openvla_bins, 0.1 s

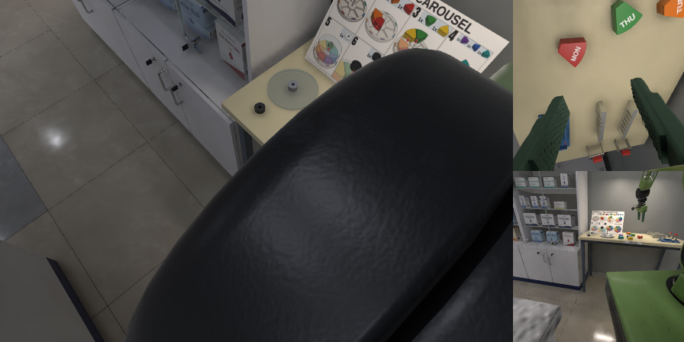R 419 35 648, 38 38 84, 45 -87 19, 64. Base. Camera 1596, -3 -44 -90

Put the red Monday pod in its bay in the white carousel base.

131 137 140 133 127 158 157 128 128 128
